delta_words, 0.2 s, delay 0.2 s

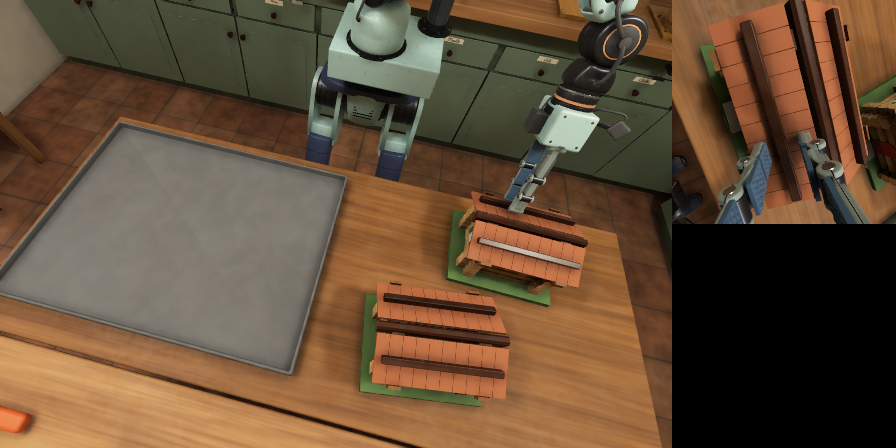R 400 521 373, -10 92 -38, -24 -40 -89, 32. Base. Camera 671, 7 87 49, 100 -8 0

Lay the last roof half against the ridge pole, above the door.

R left 12 up 69 away 11 tipaway 12 tipright 3
